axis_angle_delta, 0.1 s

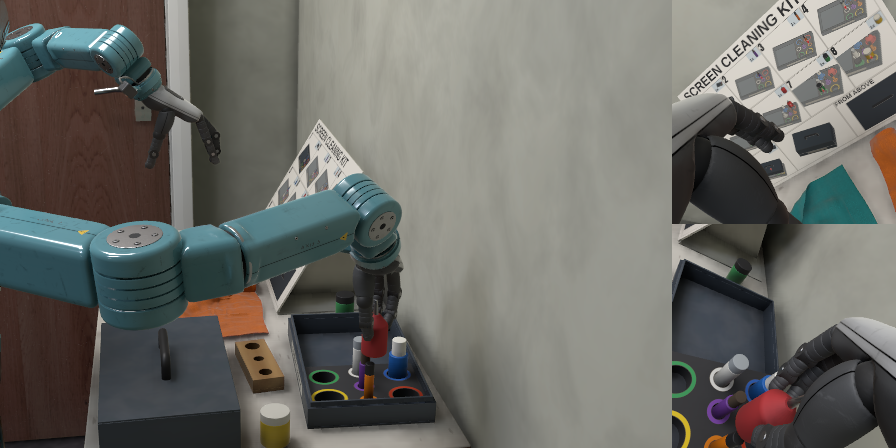R 623 -354 134, -1 0 -100, 72 70 -1, 28, tips 15 24 124, 21 68 126, 4 67 125. L 504 200 231, 0 0 -100, -100 0 0, 96, tips 15 12 123, 21 -106 124, 4 -106 125. Base. Camera 114 -1360 665, 38 86 -33, 92 -40 3

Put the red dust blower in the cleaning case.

right position: 3.6 -1.3 -2.4; rotation: -0.68 -0.63 -0.38 0.5; gripper: 1.3; thumb: 0.1 1.3 -0.3; index: 0.0 -0.7 -0.2; middle: 0.1 -0.5 -0.1
left position: 0.0 0.0 0.0; rotation: -0.75 0.65 -0.15 0.1
